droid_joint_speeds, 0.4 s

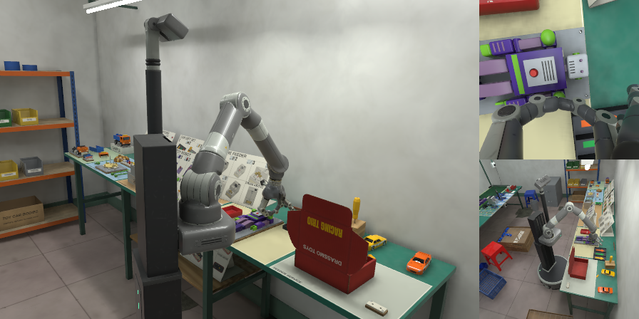R joints -47 44 -19 101 26 43 -15, 532 346 860, 1 17 -99, 99 13 3, 0, tips 0 -11 157, 30 121 160, 0 6 160, -30 120 160. Torso joints 776. Base. Camera -301 -1116 1558, 40 89 -24, 91 -40 3

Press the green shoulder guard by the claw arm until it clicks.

[0.03, 0.05, 0.03, -0.04, 0.00, 0.01, -0.03, 1.00, 0.000, 0.005, -0.004, 0.000, -0.024, 0.014, 0.000, -0.006, -0.006, 0.000, -0.023, 0.017, 0.000, 0.000, 0.000, 0.000]
